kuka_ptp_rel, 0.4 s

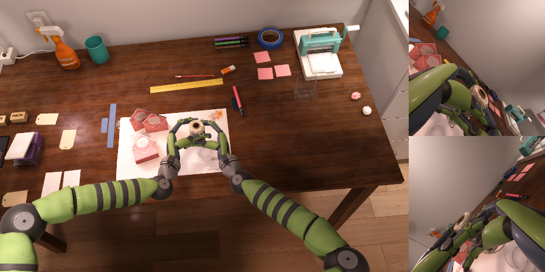R joints 56 76 63 99 -27 -20 19, 799 -186 125, 46 87 -17, 88 -47 0, 79, tips 15 -6 144, 23 88 144, 6 88 144. L joints 0 78 40 84 5 -53 22, 801 -216 159, 52 -83 -18, -85 -53 0, 57, tips 14 -6 147, 23 -77 144, 6 -79 144. Torso joints 404. Camera 180 -266 1158, 51 3 -86, -6 -100 -8

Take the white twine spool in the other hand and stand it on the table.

R: PTP_REL {A1 2.22, A2 -0.25, A3 1.17, A4 0.32, A5 -0.98, A6 1.86, A7 0.35}
R: GRIP(95.2)
R: SET_thumb({thumb_x 0.0, thumb_y -8.9, thumb_z 1.9})
R: SET_index({index_x 0.0, index_y 8.1, index_z 0.0})
R: SET_middle({middle_x 0.0, middle_y 8.0, middle_z 0.0})
L: GRIP(41.9)
